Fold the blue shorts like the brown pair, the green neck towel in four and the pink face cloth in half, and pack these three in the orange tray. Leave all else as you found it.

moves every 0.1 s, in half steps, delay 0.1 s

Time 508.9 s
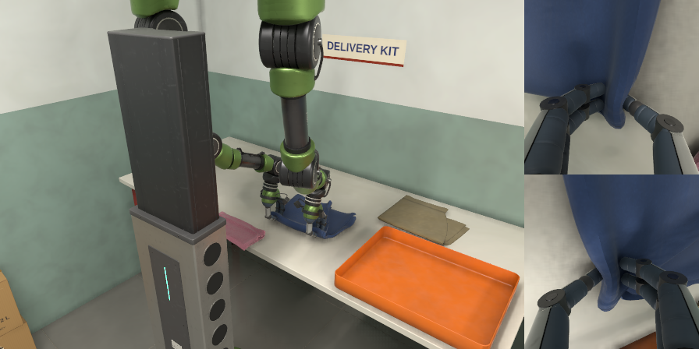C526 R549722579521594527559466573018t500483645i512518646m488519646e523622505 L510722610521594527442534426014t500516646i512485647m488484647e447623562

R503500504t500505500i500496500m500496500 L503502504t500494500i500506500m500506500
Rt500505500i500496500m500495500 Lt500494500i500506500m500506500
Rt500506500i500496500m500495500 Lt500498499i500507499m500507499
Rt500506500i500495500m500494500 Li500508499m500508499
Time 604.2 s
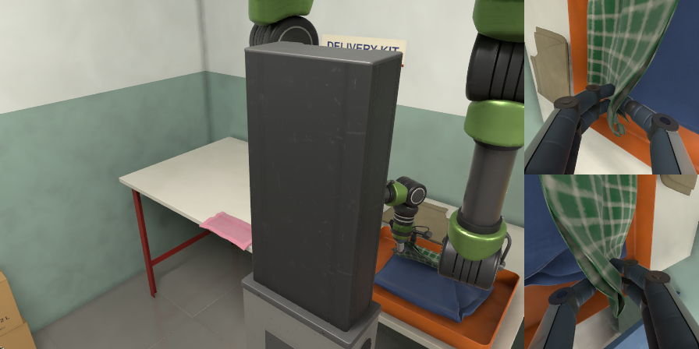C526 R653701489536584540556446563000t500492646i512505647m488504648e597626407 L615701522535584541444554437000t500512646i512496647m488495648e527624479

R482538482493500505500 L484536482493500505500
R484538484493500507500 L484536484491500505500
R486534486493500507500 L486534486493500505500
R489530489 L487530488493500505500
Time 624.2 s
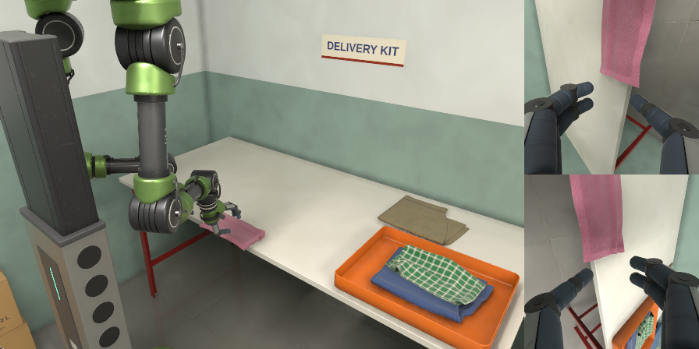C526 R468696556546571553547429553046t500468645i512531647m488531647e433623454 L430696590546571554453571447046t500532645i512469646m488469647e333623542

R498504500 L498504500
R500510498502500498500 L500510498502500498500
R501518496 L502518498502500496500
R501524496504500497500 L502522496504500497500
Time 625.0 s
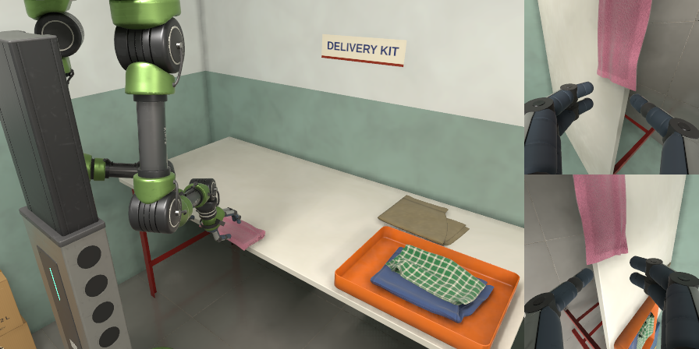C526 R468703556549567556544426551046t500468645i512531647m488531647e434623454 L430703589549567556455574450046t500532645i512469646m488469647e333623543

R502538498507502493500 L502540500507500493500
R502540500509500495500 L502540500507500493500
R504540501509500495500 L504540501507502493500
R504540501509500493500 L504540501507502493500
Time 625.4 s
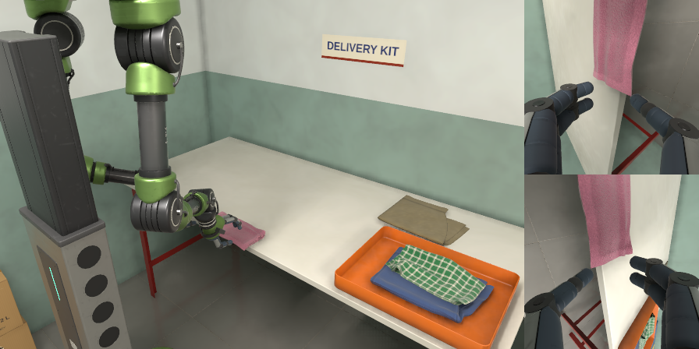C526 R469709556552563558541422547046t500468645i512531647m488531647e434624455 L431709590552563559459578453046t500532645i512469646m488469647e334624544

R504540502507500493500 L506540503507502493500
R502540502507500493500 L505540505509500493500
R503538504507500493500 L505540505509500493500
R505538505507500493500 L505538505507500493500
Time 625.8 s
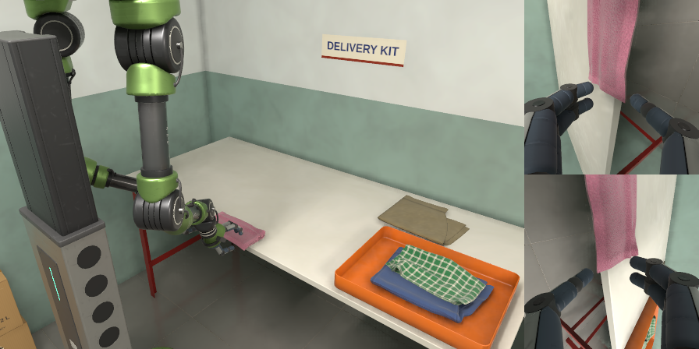C526 R470716557554558561538418543046t500468645i512531647m488531647e435624457 L432716590554558561462582457046t500532645i512469646m488469647e337624545

R509536509507500495500 L509536507507500495500
R511536511507500495500 L511534511505500495500
R514532514507500495500 L514532516507500495500
R518528518507500495500 L516528518505500495500
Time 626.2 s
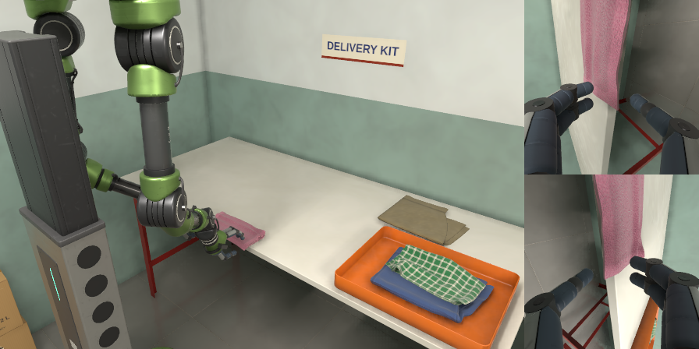C526 R471723558556553563535415540046t500468645i512531647m488531647e436625462 L433722592556553563465585460046t500532645i512469646m488469647e342625546

R520518521 L519520523504500497500
R523510525502500496500 L523510525
R523504527 L525504527502500498500
R523500525 L525500527
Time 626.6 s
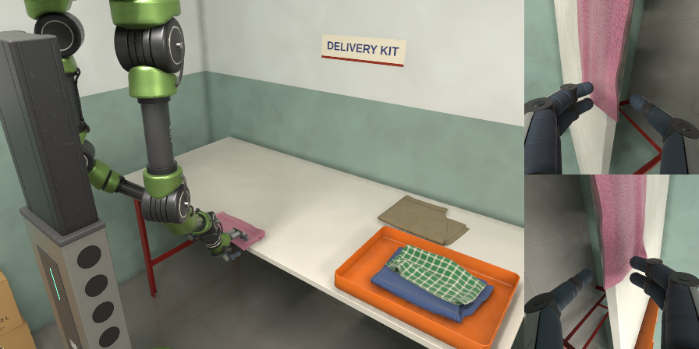C526 R475726562558550565533413538046t500468645i512531647m488531647e436626468 L437726596558550564467586462046t500532645i512469646m488469647e348626547

R518490520 L521490523
R512482514 L514480516
R507474507 L507472507
R502472502 L502472502
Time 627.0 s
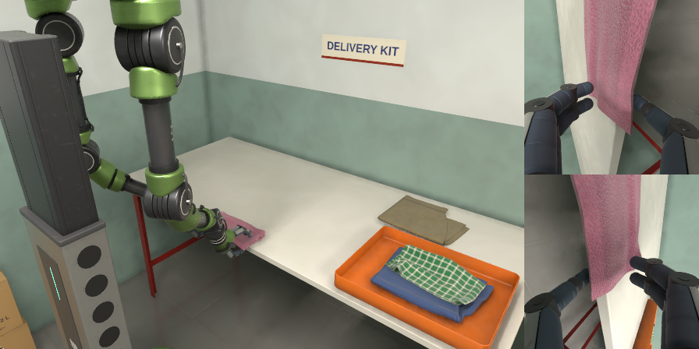C526 R478724566558550565533413538046t500468645i512531647m488531647e437626472 L441724600558550565467587463046t500532645i512469646m488469647e352626548

R498474498 L498476500
R498480500 L498480500
R500488500
R500494500
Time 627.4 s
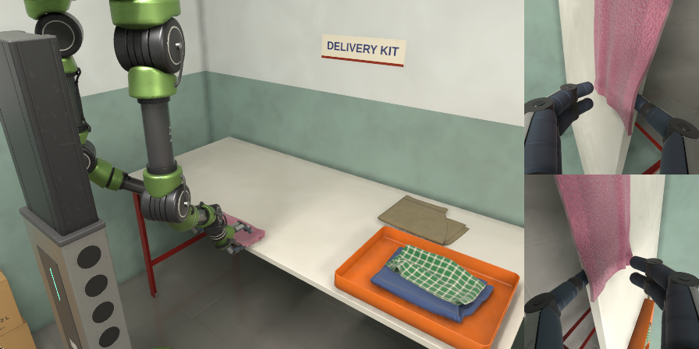C526 R478720566558550565533413538046t500468645i512531647m488531647e436626469 L441720600558550565467587463046t500532645i512469646m488469647e349626547

hold
hold
hold
R500498500500500502500 L500498498
R500496500 L502496500498500502500
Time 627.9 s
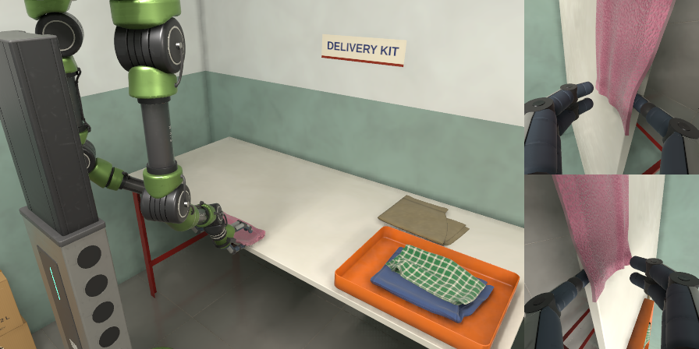C526 R478720566558550565533413538046t500468645i512531647m488531647e436626469 L441720601558550565467587463046t500532645i512469646m488469647e349626547

R502494502498500504500 L502494502
R502494502 L503494504496500503500
R504496502 L502494502
R502496502498500502500 L504494502498500504500
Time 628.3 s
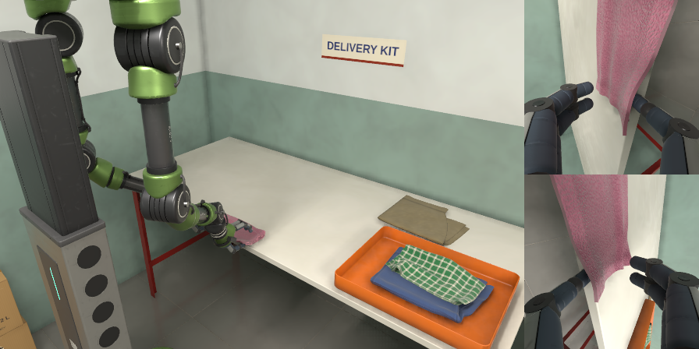C526 R479719567557552564534414539046t500468645i512531647m488531647e436626469 L441720601557551564466586462046t500532645i512469646m488469647e349626547

R502496502
L500498500
hold
hold
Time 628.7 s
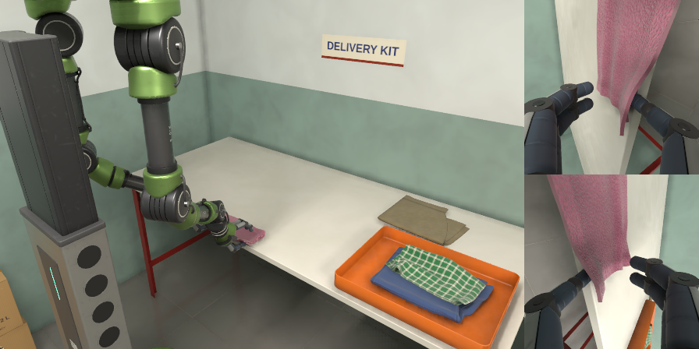C526 R479719567556553564535415540046t500468645i512531647m488531647e436626470 L442719601556553563464585461046t500532645i512469646m488469647e350626548

hold
R498502498t500505500i500495500m500494500 L498502498t500495500i500505500m500505500
R496504498 L496504498
R497506496t500505500i500494500m500494500 L497504496t500501500m500505500
R497504496t500499500i500494500m500494500 L496504498t500502500i500505500m500505500
R497504496i500495500m500494500 L497506496i500504500m500505500
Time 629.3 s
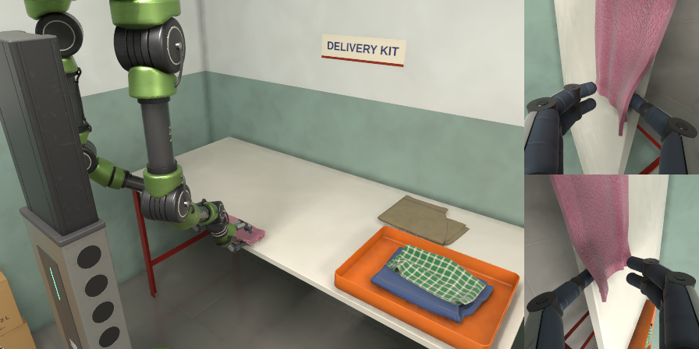C526 R479720567556553564535415540037t500472645i512527647m488525647e436626470 L441720601556553563465585461039t500530645i512473646m488474647e350626548

R497506496i500494500m500494500 L497506496i500504500m500505500
R497506496i500494500m500494500 L497506496i500504500m500505500
R497506496i500494500m500494500 L497504496i500504500m500505500
R497504496i500494500m500494500 L497504496i500504500m500505500
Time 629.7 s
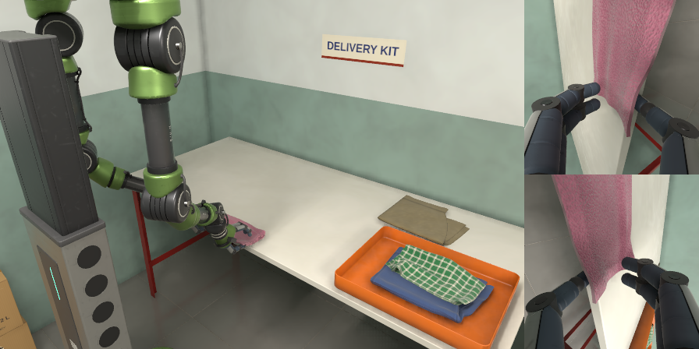C526 R478721566556553563535415540032t500470645i512520647m488519647e436626470 L441721601556553563464585461036t500532645i512478646m488479647e350626548

R497504496i500494500m500494500 L497504496i500504500m500505500
R497506496i500494500m500494500 L495506495i500504500m500505500
R495506495i500494500m500494500 L495506495i500504500m500505500
R495506495i500494500m500494500 L497506496i500504500m500505500
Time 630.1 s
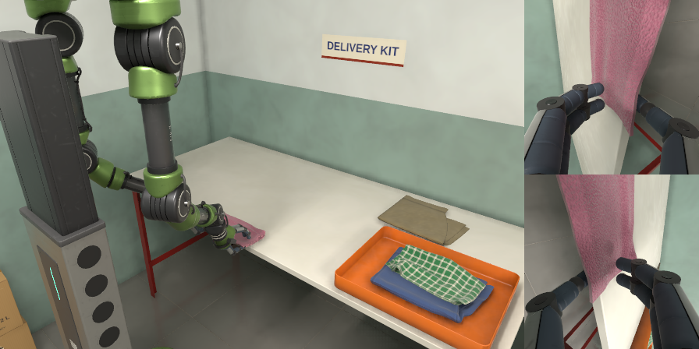C526 R478722566556553564535415540026t500470645i512513647m488512647e436626470 L440722600556553563465585461031t500532645i512483646m488485647e350626548

R495504495i500494500m500494500 L497506496i500504500m500505500
R497504496i500494499m500494499 L497506496i500504500m500505500
R496504498i500494499m500494499 Li500504500m500505500
Ri500494500m500495500 L496502498i500504500m500505500
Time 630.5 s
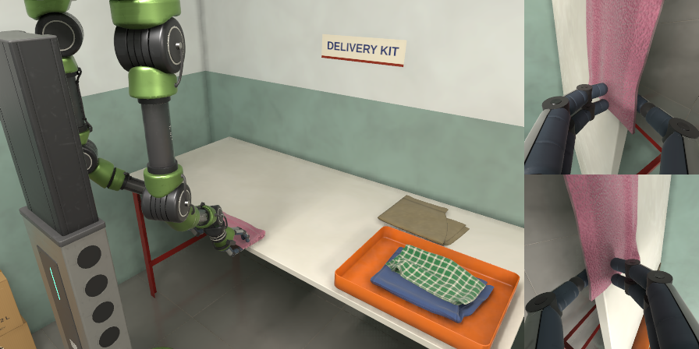C526 R477723565556553563535415540019t500470645i512506647m488505647e436626470 L440723600556553563465585461026t500532645i512487646m488491647e350626548

Ri500498500m500499500 Li500505500m500506500
R498500498t500511497i500494496m500493496 L498500498i500505500m500506500
Rt500522493i500486492m500485492 L498500498i500505500m500505500
Rt500528489i500482489m500481488 Li500505500
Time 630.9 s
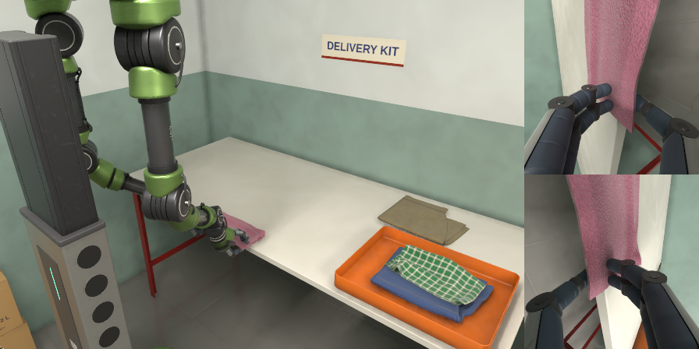C526 R477723565556553564535415540012t500472645i512501646m488501646e436626470 L440723599556553563465585461020t500532645i512492647m488497647e350626548

Ri500484491m500483490 Li500505500
Li500505500
Ri500485492 Lt500494499i500503498m500505497
Lt500483495i500510494m500513493
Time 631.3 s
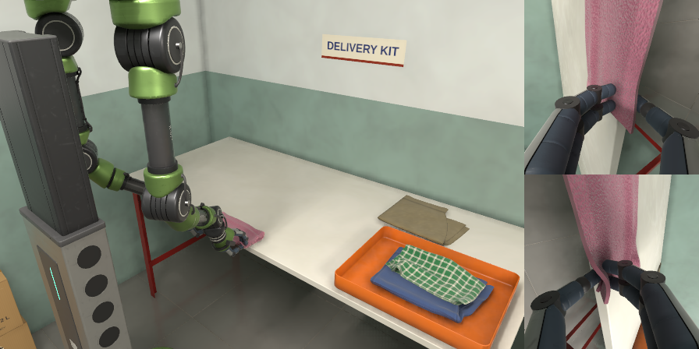C526 R477723565556553564535415539000t500480643i512497643m488497644e436626470 L440723599556553563465585461017t500532645i512497647m488499647e350626548

Lt500473491i500517490m500519489
Lt500476490i500517490m500518489
Lt500480492i500515492m500516490
Lt500480492
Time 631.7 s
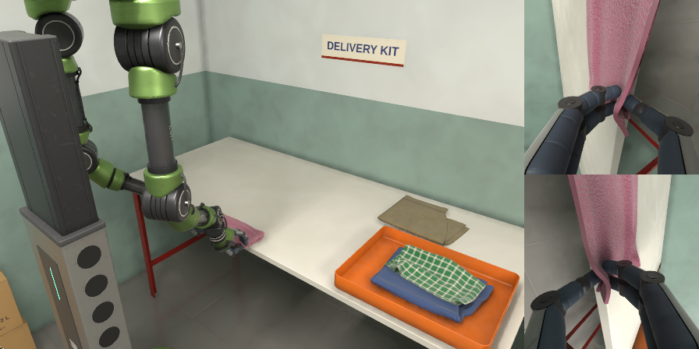C526 R477723565556553564535415539000t500480643i512497644m488497644e436626470 L440723599556553563465585461000t500521643i512503643m488504644e350626548

R500498500 L498498500
R502492502498500502500 L498492500498500502500i500515492
R503484504496500503500 L500484502496500501500
R505472507495500505500 L501474504494500503500
R507464509493502505500m500483491 L505464507493500505500i500515491
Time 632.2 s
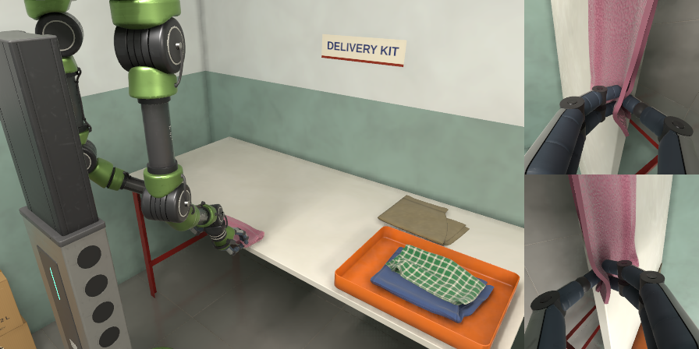C526 R478722565556554563536416541000t500480643i512497644m488497644e436626470 L440722599556554563464584459000t500521643i512504644m488504644e350626548

R509454511493502507500t500521492 L509454509493500507500
R510448513491500507500 L511450511493500509500
R514446516491500509500t500521491i500485491 L514446516491500509500
R516448516491500509500t500522491i500484491m500483490 L516448518491500509500
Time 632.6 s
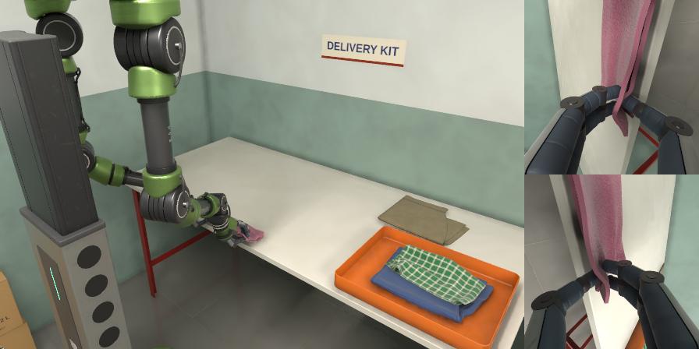C526 R479715568554559560539420544000t500480643i512497644m488497645e436626469 L441715601554559560460581456000t500521643i512504644m488504644e348626547

R520448519491500509500 L518448520491500507500
R520448521491500507500 L520450521491500507500
R522448521493500507500 L522450521493500507500
R522450521493500505500 L522450521493500507500
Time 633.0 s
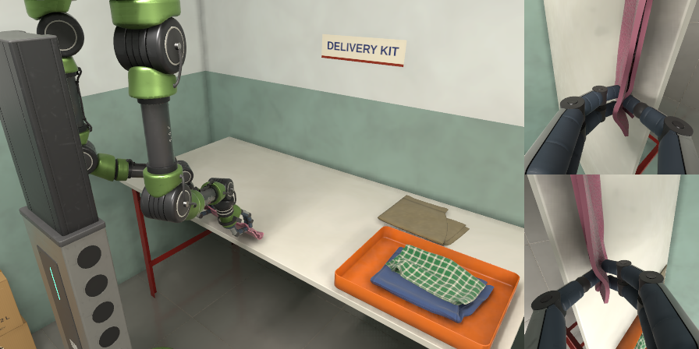C526 R482706571550565557543424549000t500479643i512496644m488496645e436626471 L444706605551565556457576451000t500521643i512504644m488504644e350626547

R522452521493500505500 L522450521493500507500
R523452521494500503500 L523452521
R525454521496500503500 L525452521495500505500
R526454519496500503500 L526454519
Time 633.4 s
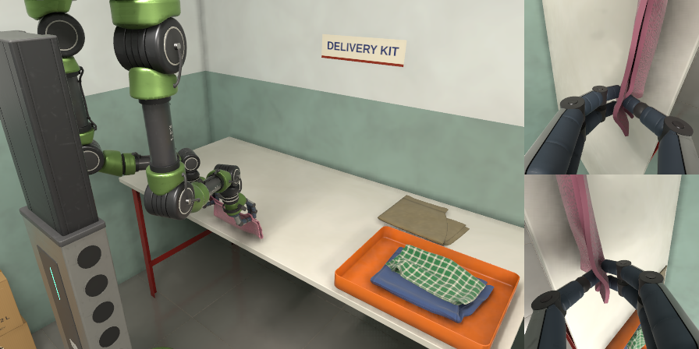C526 R486698575548569554546428552000t500479643i512496644m488496645e437626475 L448698608548569554454572449000t500521643i512504644m488504644e354626549

R524452515496502503500 L526450515495500505500
R523450511496500503500 L521450509
R518448500496500503500 L520448501496500503500
R519448490496500503500 L517450490496500503500
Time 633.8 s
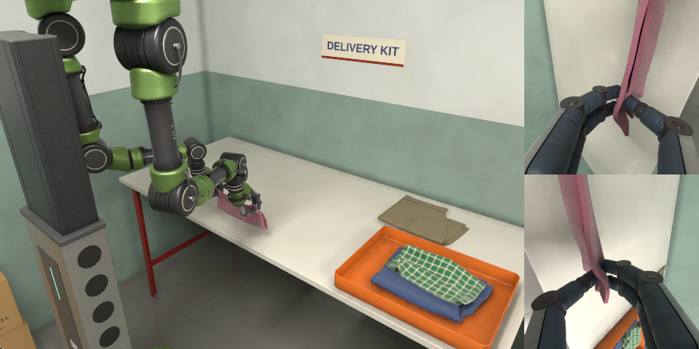C526 R491690577547571552547430553000t500479643i512496644m488496645e439626478 L453690611547571552452570447000t500521643i512504644m488504644e359626552

R521452478 L521452480
R526456473498502504500 L526456473498500504500
R528462469498500502500 L528460469
R530466470498500502500 L530466468498500502500
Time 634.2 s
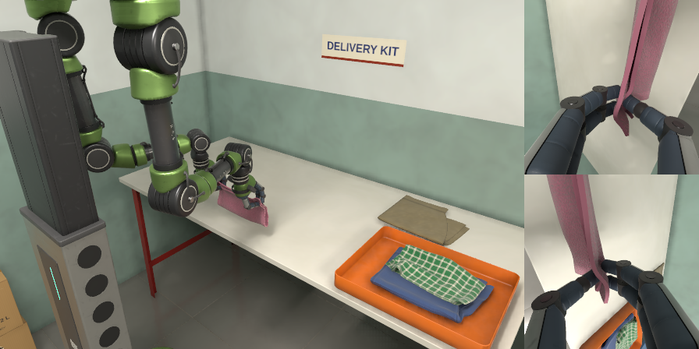C526 R494682574545573551549432555000t500479643i512496644m488496645e439626478 L457682608545573551451568445000t500521643i512504644m488505644e361626553

R528472471 L528470471
R524476473 L523476475
R517482478 L517482480
R512488483 L510488483
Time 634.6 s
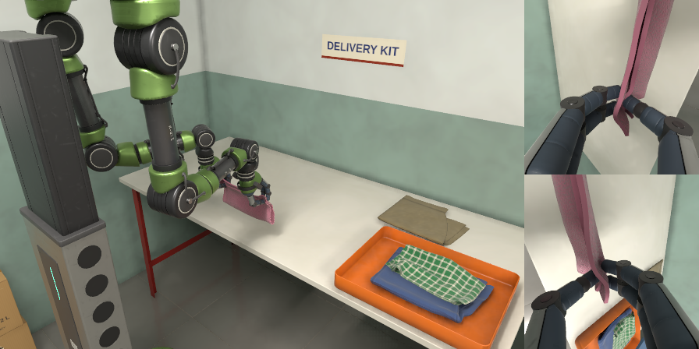C526 R499678569545574550549433555000t500479643i512496644m488496645e438626477 L461678603545574550451567445000t500521643i512504644m488505644e364626553

L505492491
R502496496
hold
hold
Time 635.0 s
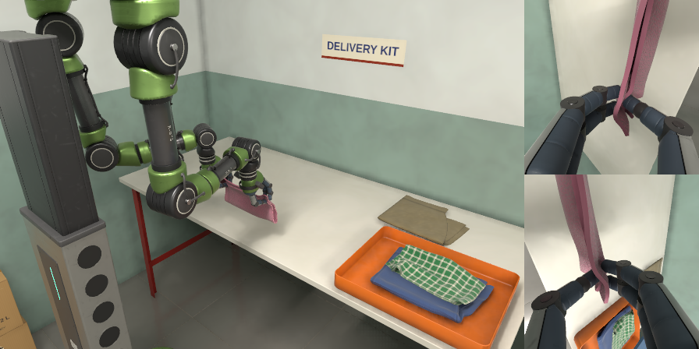C526 R501677568545574550549433555000t500479643i512496644m488496645e438626477 L463676602545574550451567445000t500521643i512504644m488505644e365626553

hold
hold
hold
hold
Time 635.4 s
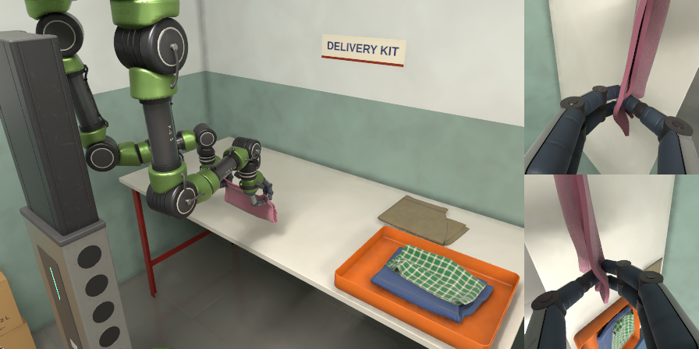C526 R501676568545574550549433555000t500479643i512496644m488496645e438626477 L463676602545574550451567445000t500521643i512504644m488505644e365626553

hold
B500498500
B501494500
B503488500
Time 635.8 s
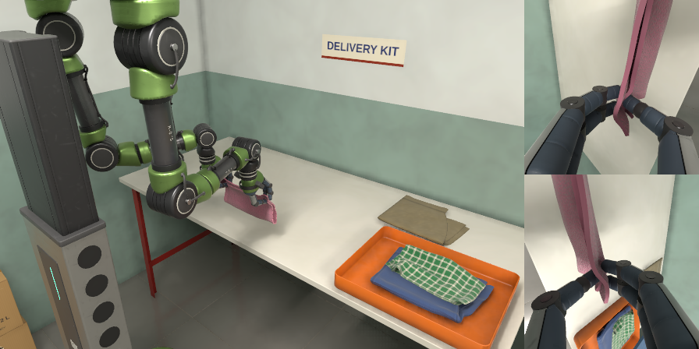C526 R501676568545574550549433555000t500479643i512496644m488496645e438626477 L463676602545574550451567445000t500521643i512504644m488505644e365626553

B504481500
B505475500
B506469500
B508464501
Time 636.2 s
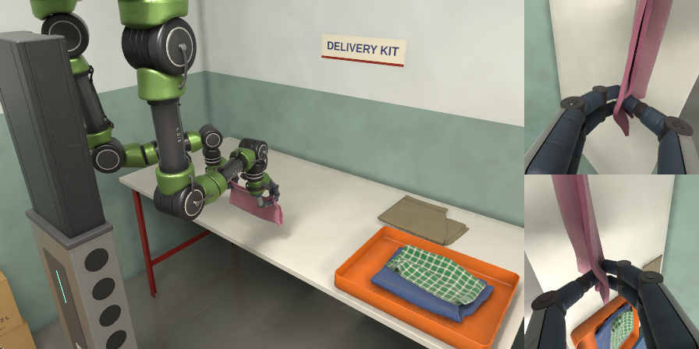C526 R508676564545574550549433556000t500479643i512496644m488496645e444626473 L470676598545574550451567445000t500521643i512504644m488505644e372626550

B508459501
B509455501
B510450500
B512446500
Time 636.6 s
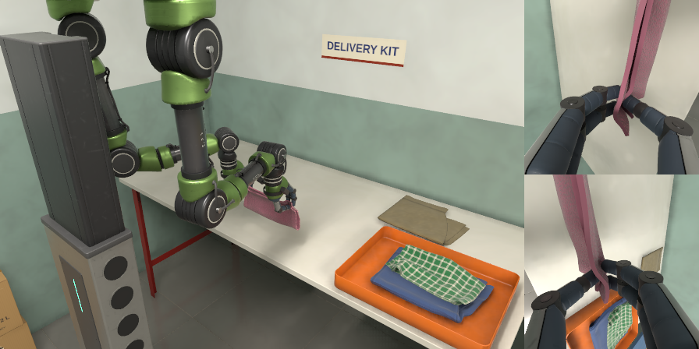C526 R523676555545574550549433556000t500479643i512496644m488496645e459626465 L485676589545574550451567445000t500521643i512504644m488505644e386626541

B512442500
B512438501
B513435501
B514432501
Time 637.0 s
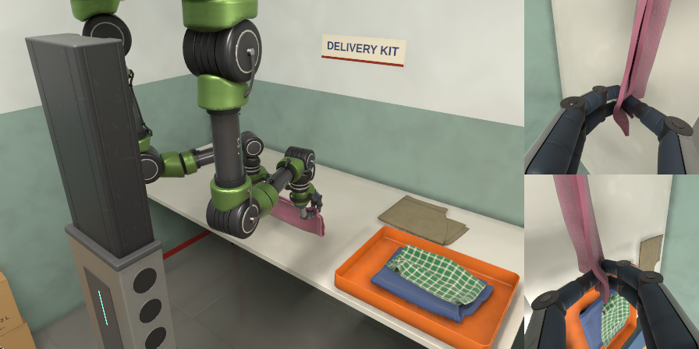C526 R545677543545574550549433556000t500479643i512496644m488496645e480626453 L506677577545574550451567444000t500521643i512504644m488505644e407626529

B514431500
B514429501
B515428501
B515427501
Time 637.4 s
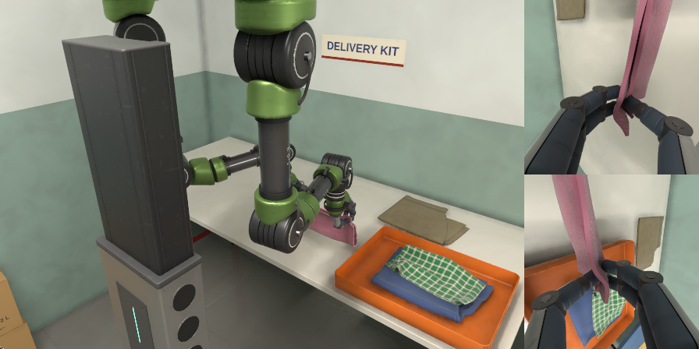C526 R570677529545574550549433556000t500479643i512496644m488496645e505626439 L532676562545574550451567444000t500521643i512504644m488505644e431626515

B515427500
B515428500
B515429501
B514431501
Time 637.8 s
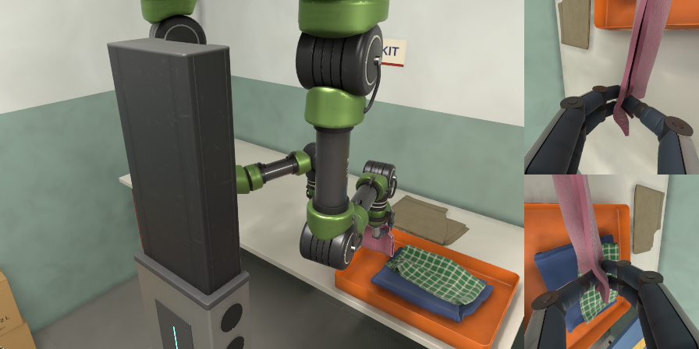C526 R597677514544574550549433556000t500479643i512496644m488496645e531626424 L558676547545574550451567444000t500521643i512504644m488505644e458626500

R496498499 B514432501
B513435500
B513438500
B512441500
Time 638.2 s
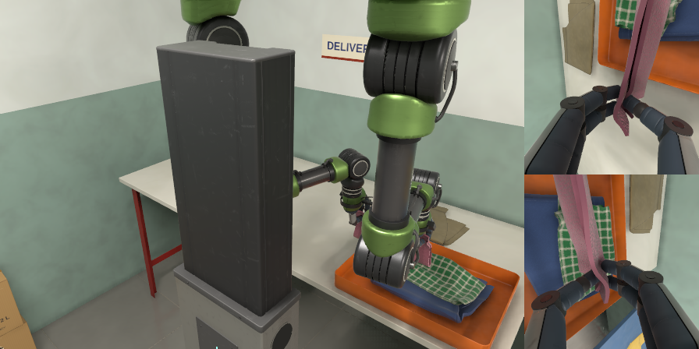C526 R621677500544574550549433556000t500479643i512496644m488496645e556626410 L583676533544574550451567444000t500521643i512504644m488505644e483626486

B511445501
B510449501
B509454501
B509458500
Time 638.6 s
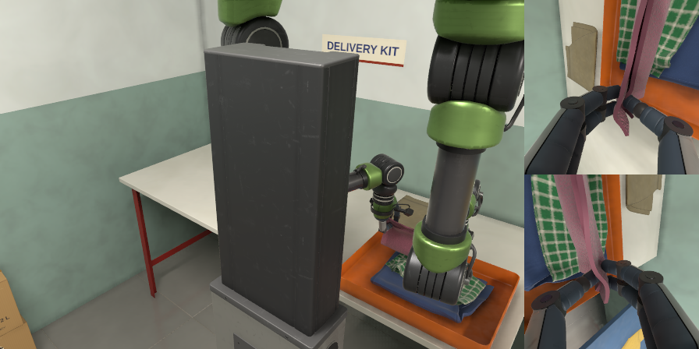C526 R641677489544574551549433556000t500479643i512496644m488496645e577626398 L602676522544574551451567444000t500521643i512504644m488505644e503626474

B507464500
B506469500
B505475501
B504481500
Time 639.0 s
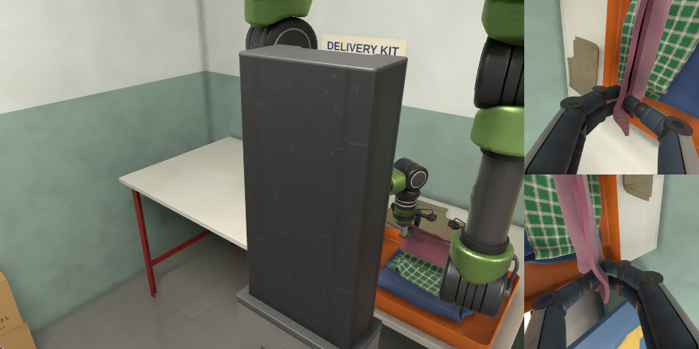C526 R653677481544574551549433556000t500479643i512496644m488496645e590626390 L615676515544574551451567444000t500521643i512504644m488505644e517626466

B503487500
B502493500
hold
hold
